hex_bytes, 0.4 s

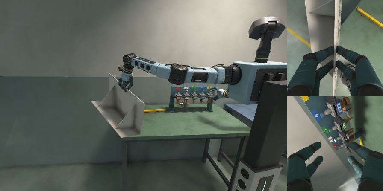R 642 415 1378, -51 22 83, -30 86 -41, 58, tips 19 -37 131, 19 37 131, -19 37 131, -19 -37 131. L -123 289 1026, -20 93 32, 73 -8 68, 0, tips 19 8 130, 19 -5 130, -19 -6 130, -19 7 130. Base. Camera 697, 1 31 95, 100 -3 0

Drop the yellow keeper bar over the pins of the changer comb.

73285E80469486985A7C3800800800800800800800800800800800800800800800800800800FFF800800800800800800800800800800800800800800800
